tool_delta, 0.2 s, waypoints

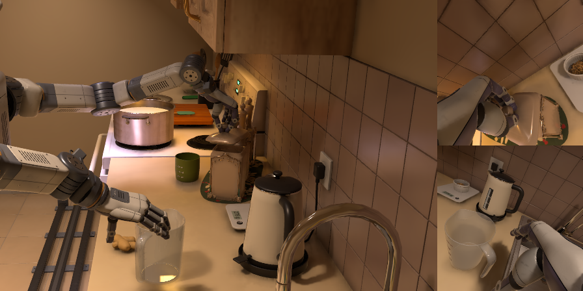R -157 536 1052, 13 94 31, 97 -19 15, 96, tips 15 -12 123, 21 106 124, 4 106 125, -13 107 122, -28 104 102. L 36 465 1650, -1 99 11, -96 3 -29, 6, tips 16 -35 123, 21 -54 124, 5 -59 126, -13 -54 122, -28 -56 110. Base. Camera 704, 1 30 95, 100 -4 0

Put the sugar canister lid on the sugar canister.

R500500500500500500500t500500500i500500500r500500500 L492481506501498491494t500493498i500500500m500507497r500500500l500500500 B500500500
